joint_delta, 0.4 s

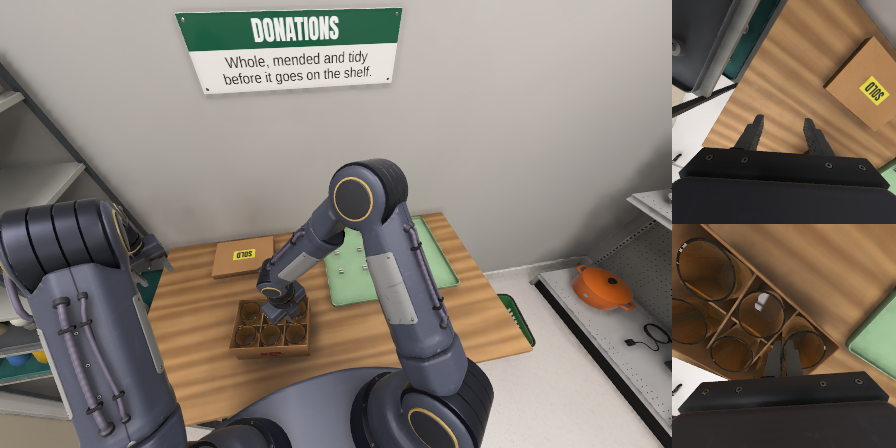R joints -30 55 7 108 -42 37 40, 364 32 92, 1 -2 -100, 54 -84 2, 5. L joints -12 47 -49 78 18 60 -4, 535 371 192, 0 0 -100, 46 -89 0, 57. Torso joints 587. Base. Head -15 47. Camera 51 -20 800, 65 -18 -74, -26 -96 0

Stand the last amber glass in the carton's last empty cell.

R500511495497496492502521 L500500500500500500500500 B500500500
